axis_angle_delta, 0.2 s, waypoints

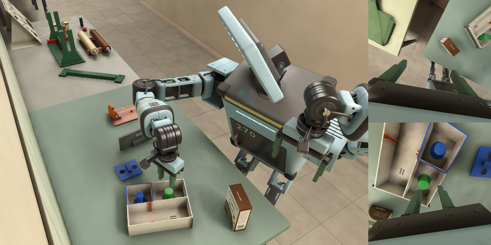R 507 -109 1021, 1 -1 -100, 5 -100 1, 41. L 362 236 1263, 0 0 -100, 0 -100 0, 110. Base. Camera 972 373 1843, -57 -51 -64, -69 72 4

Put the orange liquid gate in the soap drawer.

right position: -1.2 -4.8 1.4; rotation: 0.04 0.05 1.00 7.9; gripper: 3.8
left position: 0.0 -0.1 0.0
base: 0.0 0.0 0.0
